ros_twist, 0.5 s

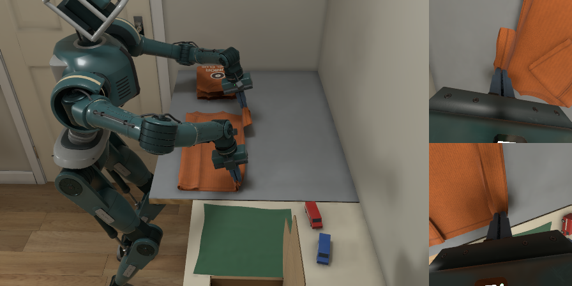R 503 -185 841, 26 0 -96, 96 0 26, 3. L 527 163 914, 27 0 -96, -96 0 -27, 2. Base. Camera 486 -1235 1799, -4 79 -61, 100 4 -2

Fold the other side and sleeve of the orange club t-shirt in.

right_twist: {linear: {x: -0.028, y: 0.000, z: 0.003}, angular: {x: 0.00, y: -0.20, z: 0.00}}
right_gripper: {position: 0.000}
left_twist: {linear: {x: -0.089, y: 0.002, z: 0.011}, angular: {x: 0.00, y: -0.18, z: 0.00}}
left_gripper: {position: 0.003}
cmd_vel: {linear: {x: 0.000, y: 0.000}, angular: {z: 0.000}}
